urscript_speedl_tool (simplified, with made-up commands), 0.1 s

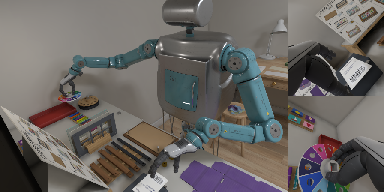R -524 506 1085, 0 100 0, -97 0 -25, 27, tips 15 26 124, 24 67 125, 7 68 125. L 31 549 471, -41 88 -24, 76 48 44, 96, tips 15 12 123, 21 -106 124, 4 -106 125. Base. Camera 1496, -3 46 89, 100 8 0

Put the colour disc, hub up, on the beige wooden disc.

right: speedl(in_tool([-0.206, -0.151, 0.007, 0.04, -0.01, 0.08]), a=5)
right: rq_move(223)
right: set_thumb([0.000, 0.000, 0.000])
right: set_index([0.000, 0.000, 0.000])
right: set_middle([0.000, 0.000, 0.000])
left: speedl(in_tool([0.000, 0.000, 0.000, 0.00, 0.00, 0.00]), a=5)
left: rq_move(0)
left: set_thumb([0.000, 0.000, 0.000])
left: set_index([0.000, 0.000, 0.000])
left: set_middle([0.000, 0.000, 0.000])
set_base([0.000, 0.000, 0.00])
